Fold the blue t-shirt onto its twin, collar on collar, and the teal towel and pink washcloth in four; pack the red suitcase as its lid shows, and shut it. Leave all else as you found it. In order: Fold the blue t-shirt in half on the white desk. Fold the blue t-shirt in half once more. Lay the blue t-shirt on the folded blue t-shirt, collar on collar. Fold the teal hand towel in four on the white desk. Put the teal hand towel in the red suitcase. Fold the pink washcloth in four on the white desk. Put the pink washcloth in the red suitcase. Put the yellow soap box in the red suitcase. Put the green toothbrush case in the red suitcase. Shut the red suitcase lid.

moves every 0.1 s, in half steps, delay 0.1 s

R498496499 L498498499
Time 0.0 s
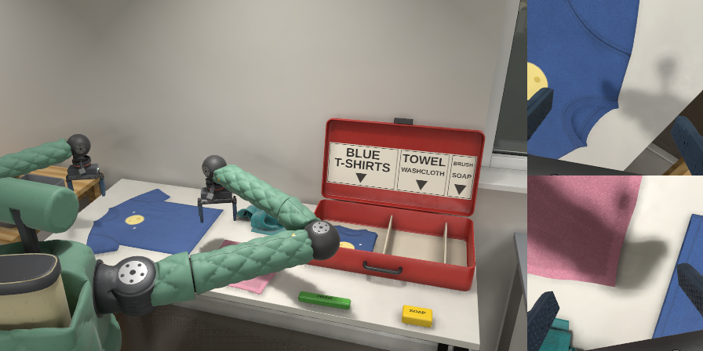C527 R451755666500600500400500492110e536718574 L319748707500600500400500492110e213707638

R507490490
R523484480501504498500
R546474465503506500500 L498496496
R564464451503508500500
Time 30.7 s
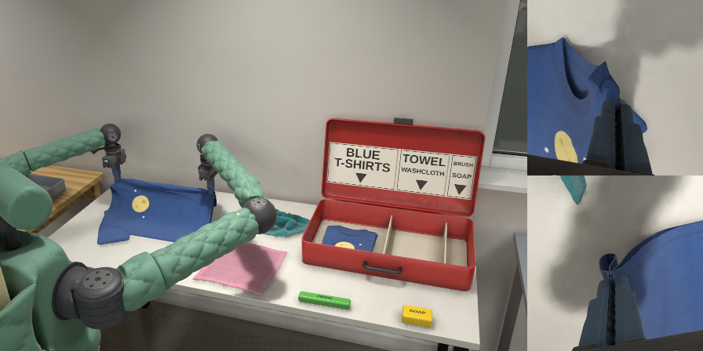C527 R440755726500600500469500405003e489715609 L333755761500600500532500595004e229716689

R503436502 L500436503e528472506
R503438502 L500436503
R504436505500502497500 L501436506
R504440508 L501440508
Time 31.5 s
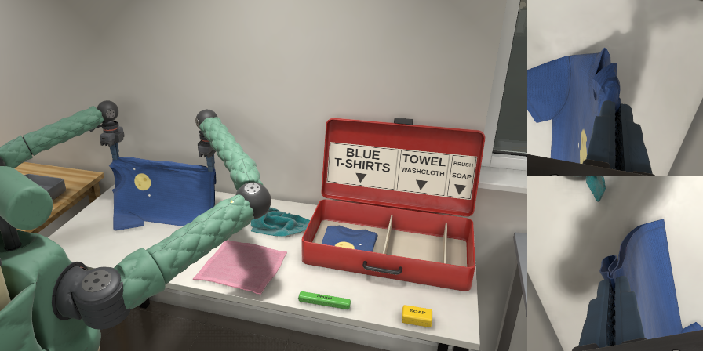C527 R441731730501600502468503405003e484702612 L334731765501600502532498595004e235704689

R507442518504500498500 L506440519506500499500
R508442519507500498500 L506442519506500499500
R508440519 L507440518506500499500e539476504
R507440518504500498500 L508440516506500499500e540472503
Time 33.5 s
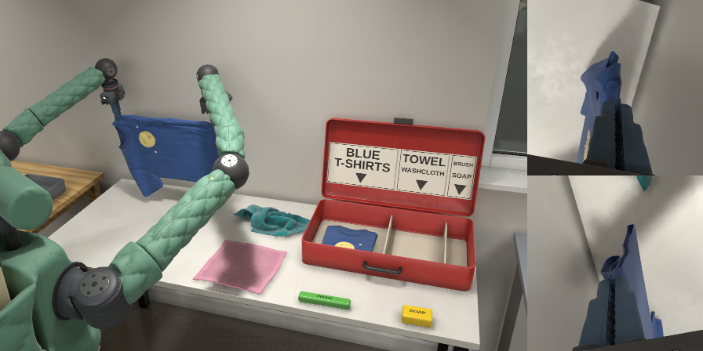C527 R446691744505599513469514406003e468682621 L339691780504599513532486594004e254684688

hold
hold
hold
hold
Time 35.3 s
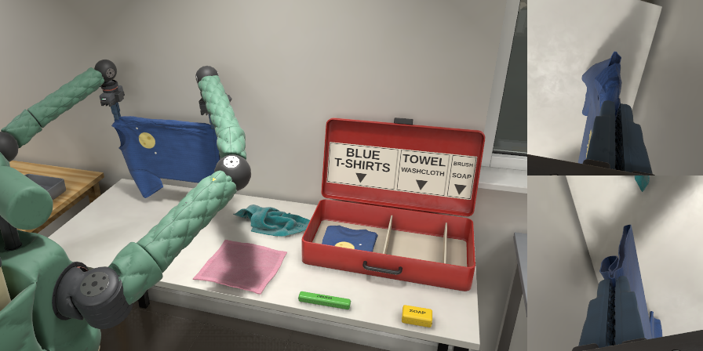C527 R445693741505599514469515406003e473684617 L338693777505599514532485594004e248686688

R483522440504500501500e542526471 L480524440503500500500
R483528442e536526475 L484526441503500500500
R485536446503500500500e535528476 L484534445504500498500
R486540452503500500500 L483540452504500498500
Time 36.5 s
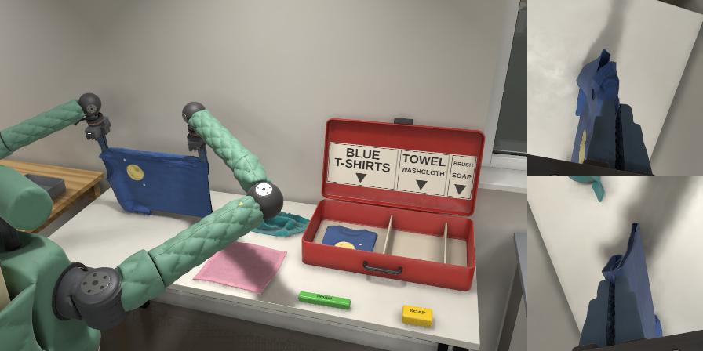C527 R436718712507597522469523408003e496699596 L328718747507597522531477592004e215702681

R488546456503500500500 L486546455503500500500
R488546453503500500500 L486544455
R488544453503500500500 L484544455503500500500
R486546455504500498500 L485546456504500498500
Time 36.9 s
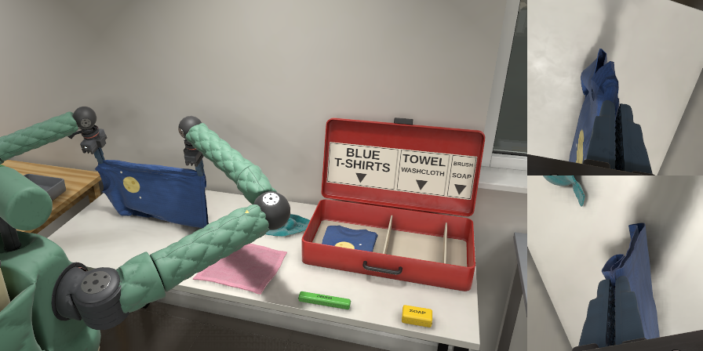C527 R433728703508597524469525408003e501704589 L325728739508597524531475592004e207706678

R488544456e516520479 L486544455
R486544455503500500500 L486544455503500500500
R486544455503500500500 L486544455503500500500
R486546455504500498500 L485544456504500498500
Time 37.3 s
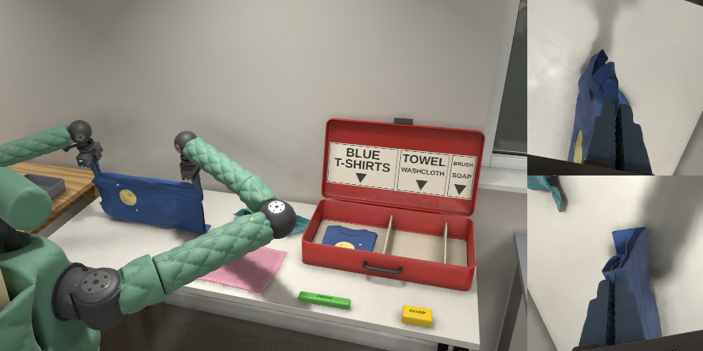C527 R430738694508596526469527409003e505708584 L322738730509596527531472591004e200711675

R486544455504500498500 L485544456504500498500e475520486
R486544455504500498500 L485544456506500499500e474518485
R486544455504500498500 L485544454e475520486
R488544456504500498500 L486544455503500500500
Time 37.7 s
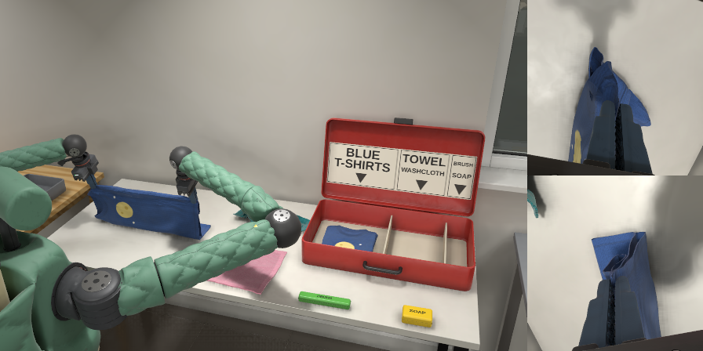C527 R427748685510595529470530410003e509713578 L319748721510595530530469590004e193715671

R486544455504500501500 L486544455504500498500
R486546455503500500500 L485546454506500499500
R486544455504500498500 L484544455504500498500
R485542456504500498500 L486542455503500500500
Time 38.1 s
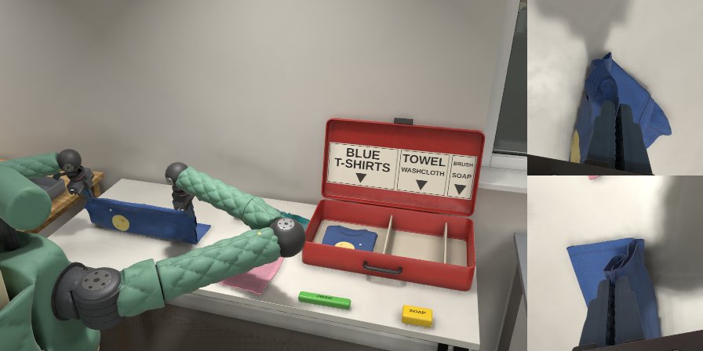C527 R424757676510594532470533411003e511717574 L316758712511594532530466589004e187719667

R486546455506500499500 L485542456504498498500
R488544453504500498500 L486544455506500499500
R488546453504500498500e508520483 L485544456506500499500
R486544455504500498500 L486544455e482514487
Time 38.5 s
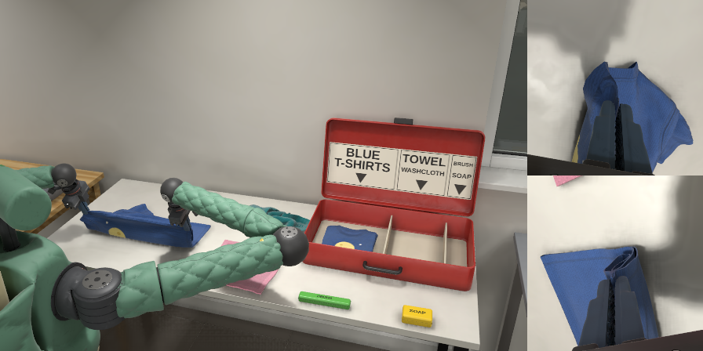C527 R421767667511593535470536412003e513722569 L313767703512593536529463588004e182724663

R486544455506500499500 L485544454504500498500
R486542455506500499500 L485540454506500499500
R485540454504500498500 L485540454506500499500
R486538452505500496500 L485538454507500498500
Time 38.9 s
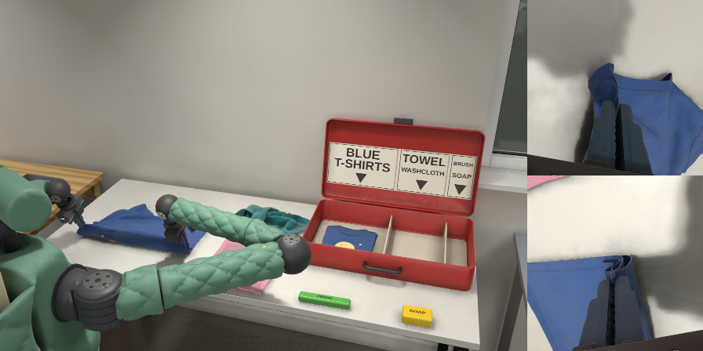C527 R418777658512592538471540413003e515726565 L310777694512591538529460587004e178727659

R484534448508500496500 L483534450507500498500
R484528445510500497500 L482526447508500499500
R485518454507500498500e503512490 L485520454507500498500
R491514466504500498500e503508492 L489514464507500498500
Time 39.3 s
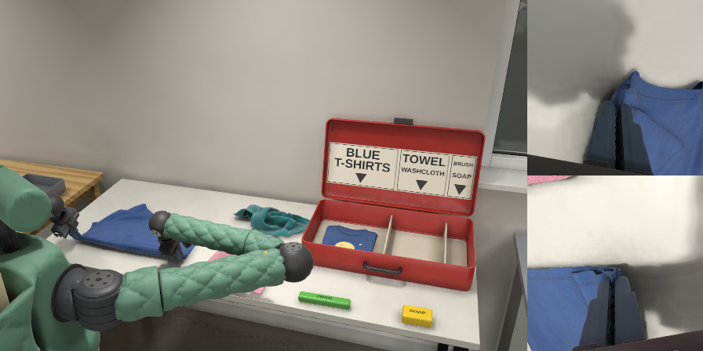C527 R414784648514589543472545415003e516730562 L307784684514589543528455585004e173730654

R496506482503500500500e500502497 L494506481
L498504493
hold
hold
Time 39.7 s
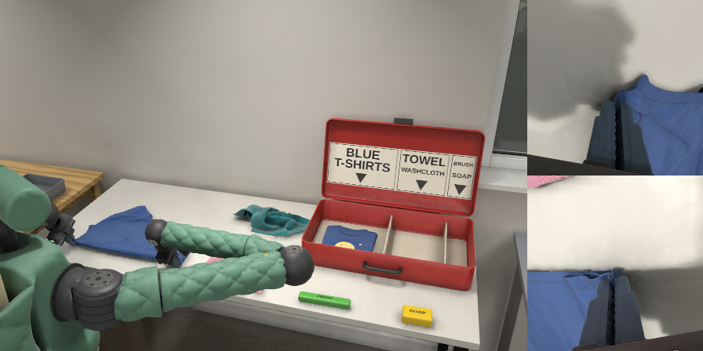C527 R413785645514588544472547416003e516730561 L306785680515588545528453584004e172731653

hold
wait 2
R501496498500500500529 L500496500500500500529
R501494498 L500494500
R500492497 L500492497
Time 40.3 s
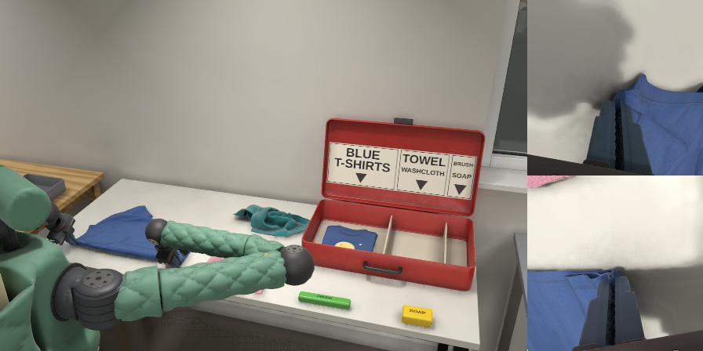C527 R414785645514589544472546416017e516730561 L306785681515588545528453584009e172730653

hold
R498494499 L500494497
R500494500 L501494498
L501494498
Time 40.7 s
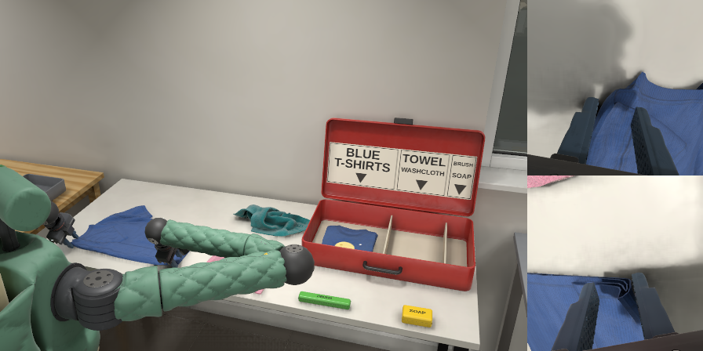C527 R413784645514589544472547416032e516730561 L306784680515588545528453584033e172730653

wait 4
R500498497
hold
hold
hold
R499480494497500500500 L498480496497500500500
R499462494494500501500 L499460494494500501500
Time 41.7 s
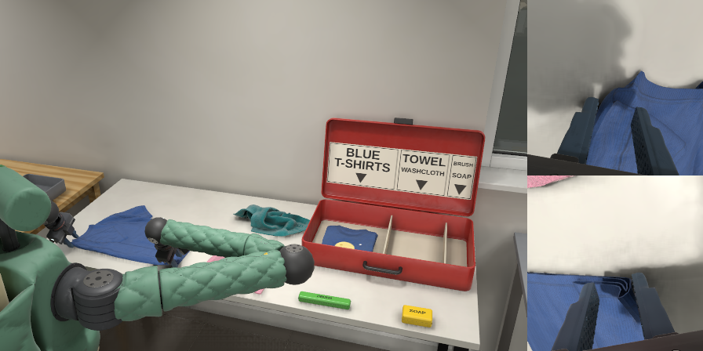C527 R413784645514589544472546416032e516729561 L306784680515588545528453584033e172730653

R502444501493500502500 L508442503493498502500
R505442514490500503500 L521440518489498504500
R512456534488500503500 L537456540486500505500
R517476550486500505500 L548476559484500505500
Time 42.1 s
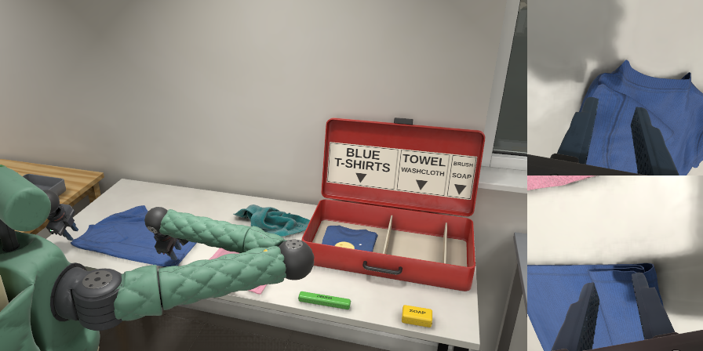C527 R414773646513591539471541413032e515724563 L308773683513591539528459587033e177725658

R520490557486500505500e490490527 L554492568485500504500e567488560
R518494556486500505500 L554494568486500505500
R516496555488500503500 L552494564489500504500
R518496556488500503500 L552496564489500504500
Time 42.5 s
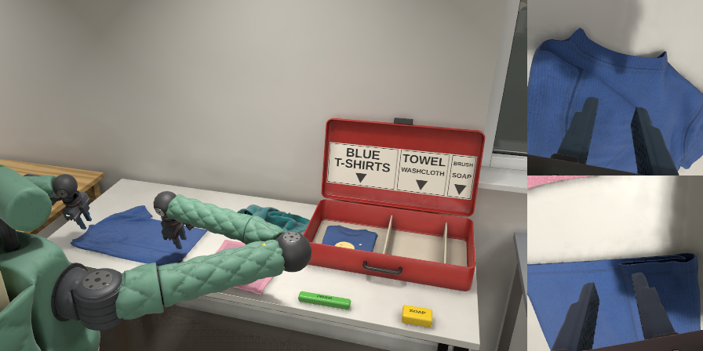C527 R418772658510595529470530410032e513722569 L319772697509595528530470591033e191723670

R520498557489500504500 L552498567490500503500
R520496557489500504500 L553496570490500503500e571498546
R518496556489500504500 L552496567489500504500e572498544
R518496559490500503500 L554496568488500503500e578498543
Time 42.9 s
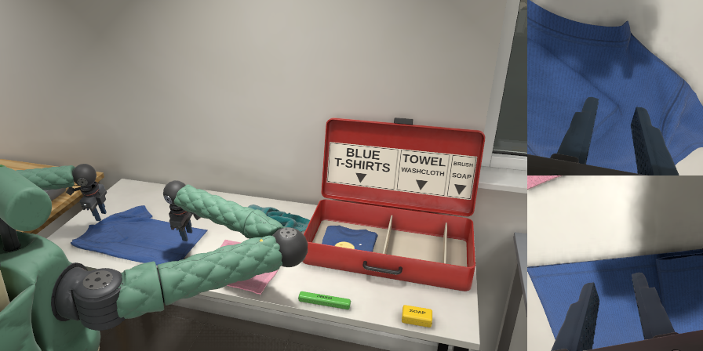C527 R422772671507598520469521407032e511722575 L330771711507598521530478593033e204722678

R518500559489500504500 L552500567488500503500e582504541
R518498556488500503500e478502546 L551496568489500504500e581502538
R518498556488500503500 L552498567489500504500e582506537
R518500556488500503500 L551502566488500503500e586504535
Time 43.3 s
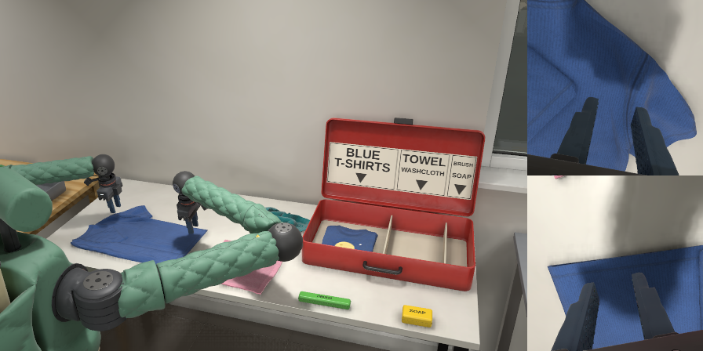C527 R426772683504599511469512406032e507721583 L342772726503599511531488594033e220722686

R516512555489500504500 L550514563490500503500
R516520555492500504500 L549520564493500502500
R514540548493500502500 L544540555493500502500
R511554538494500501500 L534554545493500502500
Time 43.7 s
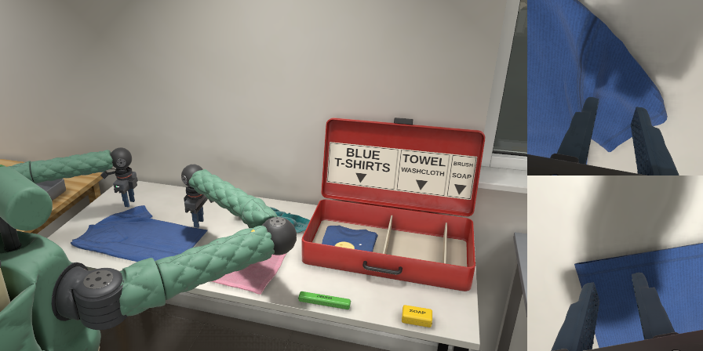C527 R430776695501600504469504405032e503724591 L352776739501600503531497595033e235725691

R507550530497500500500 L525552534
R504538521497500500500e485520524 L516538522499500502500
R501520508 L508518509500500500500
hold
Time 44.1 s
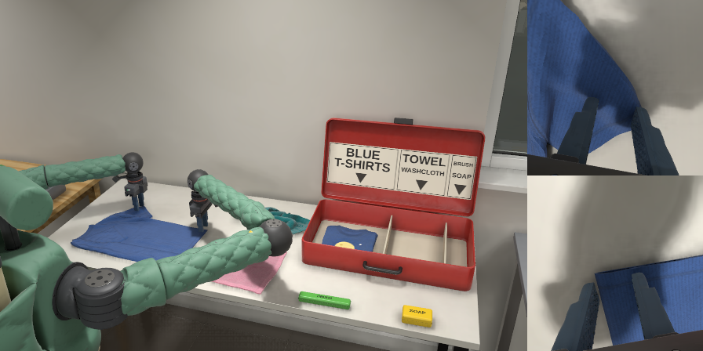C527 R431786701500600500469500405032e501727595 L357786746499600500531500595033e242728693

hold
hold
hold
hold
hold
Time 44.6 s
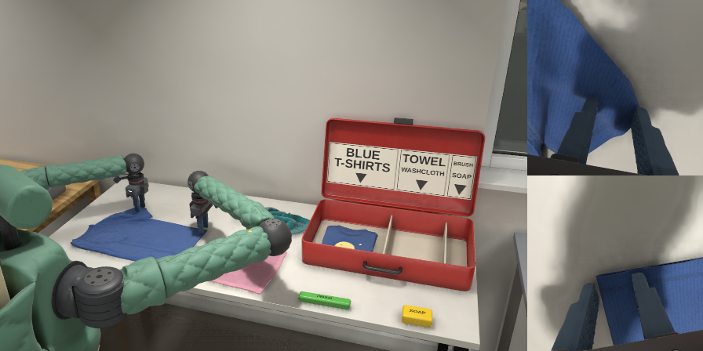C527 R431786701500600500469500405032e501728594 L357786746500600500531500595033e242728693

R498496499
R498494499
hold
R498496499 L498498499
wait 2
R497498498 L498498496
R496500495 L498500493
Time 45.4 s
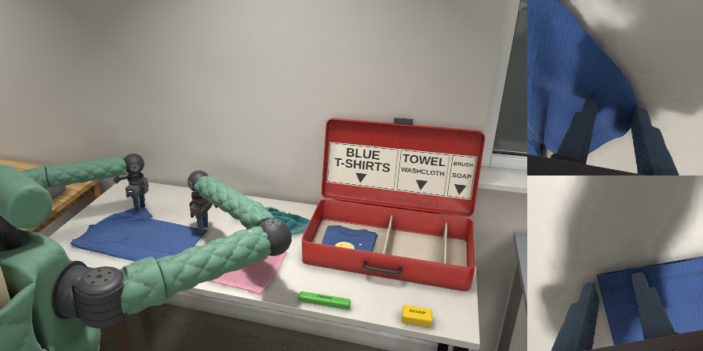C527 R431786701500600500469500405032e500728595 L357786746500600500531500595033e242728693

R495502494 L499502492
R495504494 L499502492
R495504494 L499502492
R496502495 L498502493
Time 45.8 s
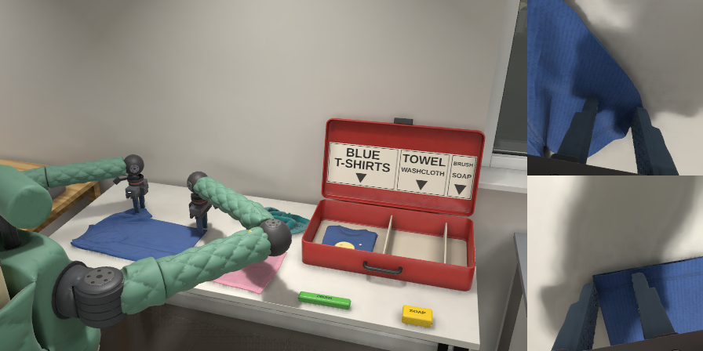C527 R431787700500600500469500405032e501728594 L357787745500600500531500595033e241729693

L498500496500502500500
R498498496
hold
L500498497
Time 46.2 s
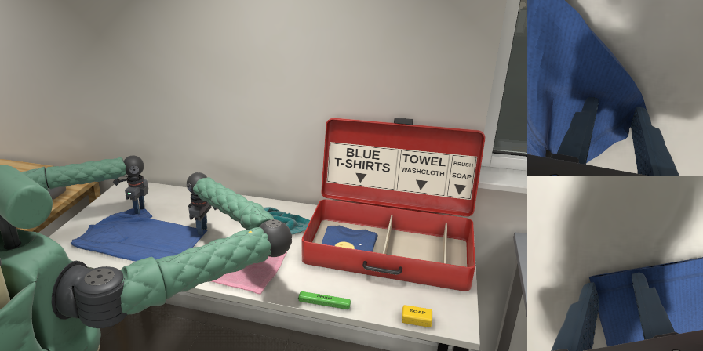C527 R430788699500600500469500405032e501729594 L357788744500600500532500595033e241729693

hold
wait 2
R498500499 L498500499
R498502499 L498502499
R498504499 L498504499
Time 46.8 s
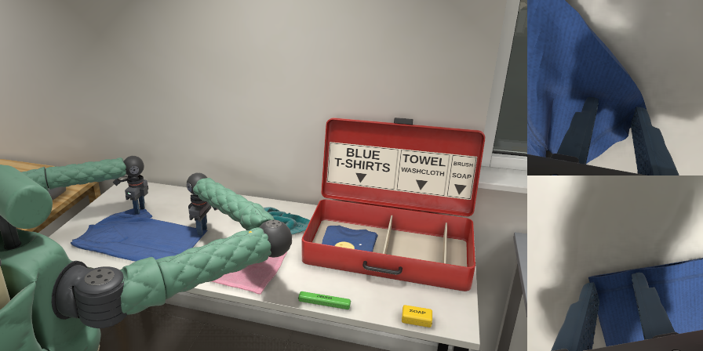C527 R430788699500600500469500405032e501729594 L357788744500600500532500595033e241730693

R498504499
R498504499
R498506499 L498504499
R498504499
R498504499500500500496 L498504499498500499496
R498504496 L498504496
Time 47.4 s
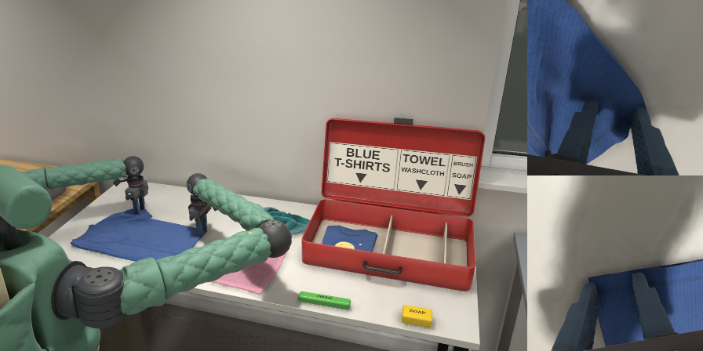C527 R430788699500600500469500405032e501729594 L357788744500600500532500595032e241730693

R496504495500502500492 L496504495500500500492
R496502495 L498504493
R498502493502500501496 L498504493499500502496
R498502493 L496502492
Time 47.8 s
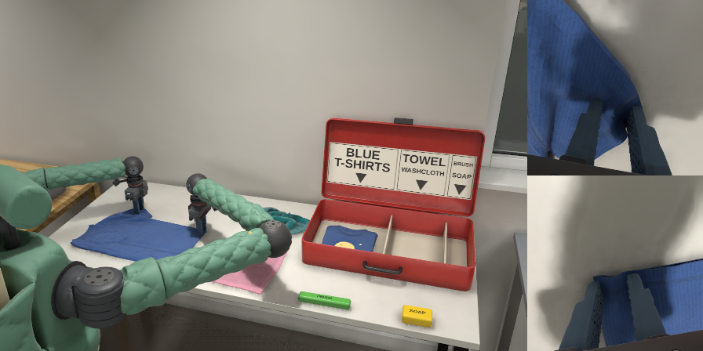C527 R430788699500600500468500405020e501729594 L357788744501600500532499595021e240730693

R498504493500500500496 L496504492499500502495
R498502493 L496504492
R498502493500500500496 L496502492500500500496
R498502493 L496504492
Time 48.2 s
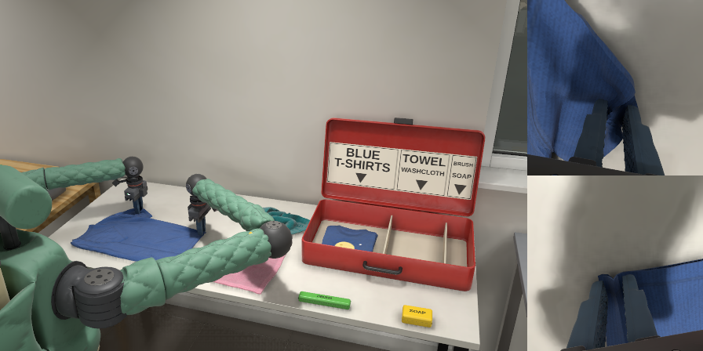C527 R430788698500600500468500405012e501729593 L356788743500600500532500595013e240730692

R498502493500500500497 L498504493500500500497
R498504493 L499502492
R498504493500500500497 L499504492499500502497
R498502493 L498504493
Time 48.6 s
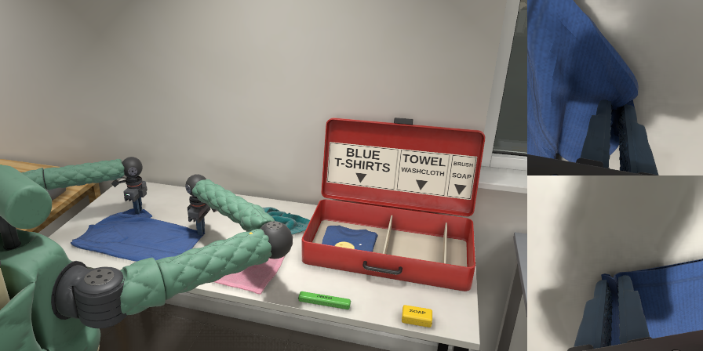C527 R429788697500600500468500405004e502729593 L356788742500600500532500595005e239730692

R498502493 L498504493
hold
R498504496
L498502496
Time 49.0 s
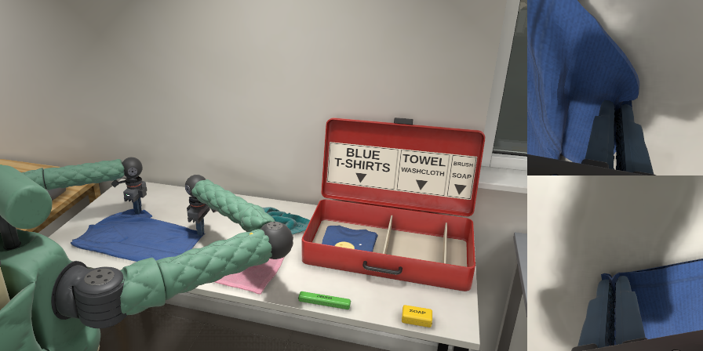C527 R429788696500600500468500405004e502729593 L356788741500600500532500595005e239730692

R500502497
L498504496
hold
hold
R500504497
hold
hold
R500502497
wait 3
R500504497
hold
hold
R500502497
hold
hold
R500504497
hold
R500502497
hold
hold
R500504497
hold
R500502497
hold
hold
R500504497
hold
R500502497
hold
hold
R500504497
hold
R500502497
hold
hold
R500504497
hold
R500502497
hold
hold
R500504497
hold
R500502497
hold
hold
R500504497
hold
R500502497
hold
hold
R500504497
hold
hold
R500500497 L497494498
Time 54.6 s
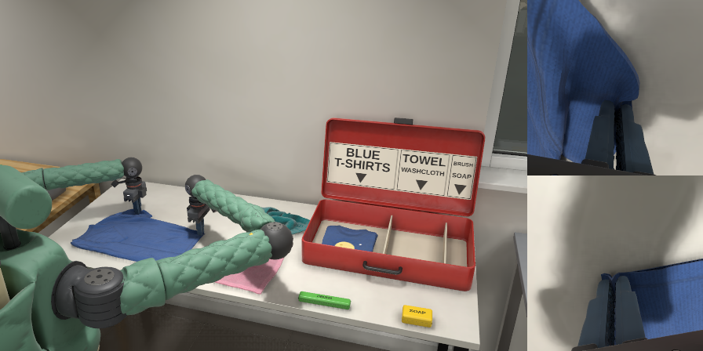C527 R429788696500600500468500405004e502730593 L356788741500600500532500595005e239730692

R499494494 L494484498
R499486494 L491468498
R499480492 L490454497
R499476492 L489448492501498498500
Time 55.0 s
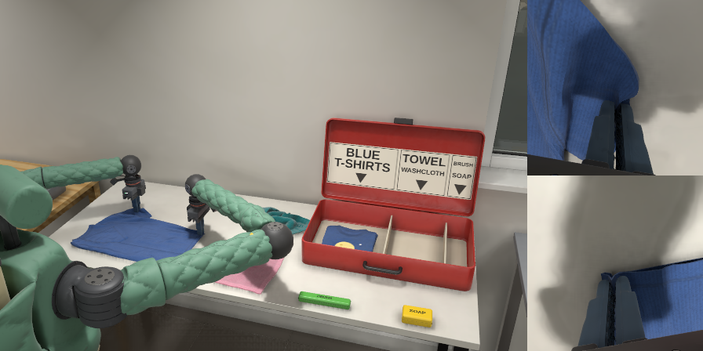C527 R429787696500600500468500405004e502729592 L355783741500600500532500595004e238728692

R497476490 L487452488
R497480490503500500500 L485456484501500498500
R496482489504500498500e498506503 L486458479504500498500e490484497
R495484486504500498500e501498498 L486460475506500499500
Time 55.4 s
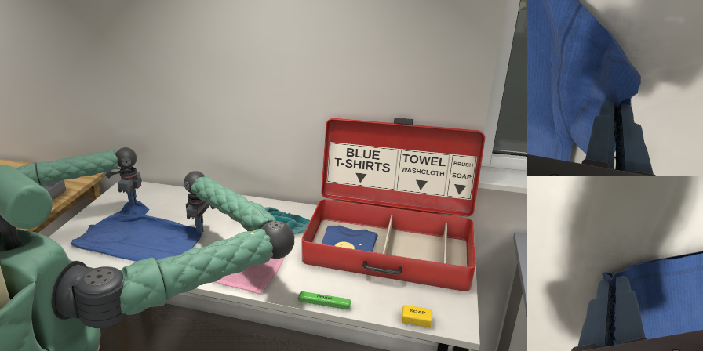C527 R429783694501600502468502405004e503728591 L352774738501600501531498595004e233724691

R494482485506500499500 L486460472506500499500
R495484486506500499500 L483464470504500498500
R495486486504500498500 L484466468504500498500
R495486486505500496500 L482470467507500498500
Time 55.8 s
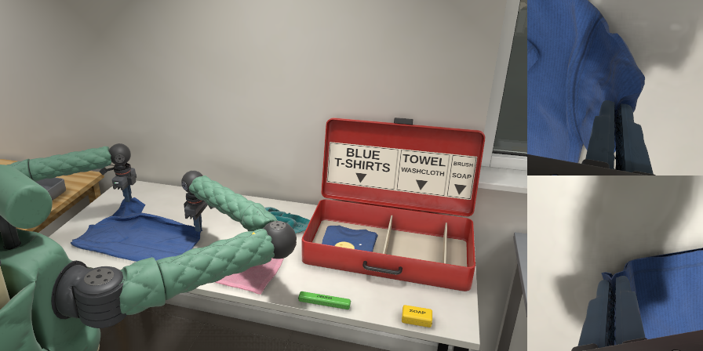C527 R428780691501600505468505405004e504726588 L349767732502600505531494595004e228721689

R495486484507500498500 L483474462507500498500
R493488480508500499500 L483478460507500498500
R493490480508500499500 L484482458507500498500
R492492481508500496500 L485486456507500498500e479496492
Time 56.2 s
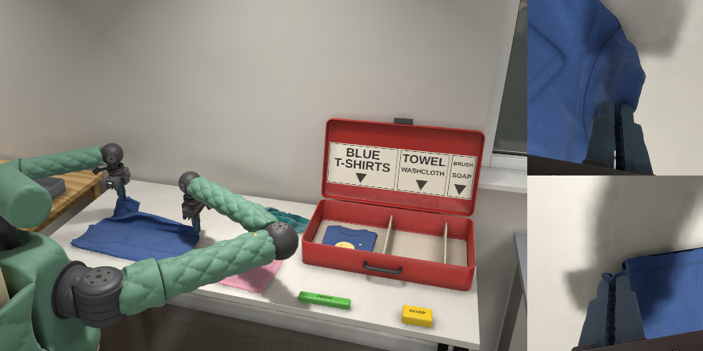C527 R427778688503599510468511406004e506726585 L346762724504599511531489594004e222720687

R493492482507500498500 L482488457507500498500
R494494481507500498500 L482492457507500498500
R494496481507500498500 L484494455507500498500
R493498480508500496500 L484500455507500498500
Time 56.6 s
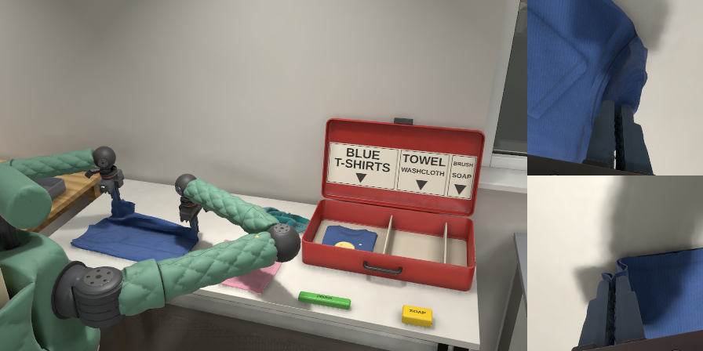C527 R425777684505599515469516406004e507726582 L342761715506599516531483594004e215719684

R493498482510500497500 L485504456508500496500
R492500481510500497500 L485510456510500497500
R493502482510500497500 L484510458510500497500
R493502482510500497500 L487512458507500498500e483508492
